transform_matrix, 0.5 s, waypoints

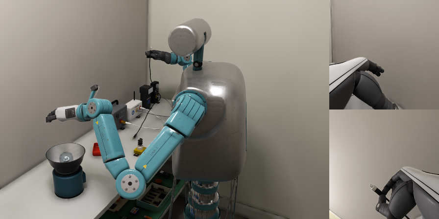R 367 -351 428, 32 94 14, 95 -33 0, 0, tips 18 37 107, 19 52 108, 7 46 62. L 547 212 314, 45 -70 -55, -84 -54 -1, 96, tips 15 12 123, 21 -106 124, 4 -106 125. Base. Camera -64 1269 878, 19 -89 -41, -97 -22 4
right matrix: -0.049 0.945 0.323 0.367 -0.133 -0.327 0.936 -0.351 0.990 0.003 0.142 0.428; gripper: 0.000; thumb: 0.018 0.037 0.107; index: 0.019 0.052 0.108; middle: 0.007 0.046 0.062
left matrix: 0.289 -0.843 0.453 0.547 -0.463 -0.538 -0.705 0.212 0.838 -0.006 -0.546 0.314; gripper: 0.096; thumb: 0.015 0.012 0.123; index: 0.021 -0.106 0.124; middle: 0.004 -0.106 0.125
base: 0.000 0.000 0.000

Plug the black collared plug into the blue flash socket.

right matrix: 0.168 0.716 0.677 0.360 0.149 -0.698 0.701 -0.447 0.974 -0.017 -0.224 0.318; gripper: 0.001; thumb: 0.019 0.046 0.101; index: 0.021 0.044 0.103
left matrix: 0.289 -0.843 0.454 0.547 -0.463 -0.538 -0.705 0.212 0.838 -0.007 -0.546 0.314
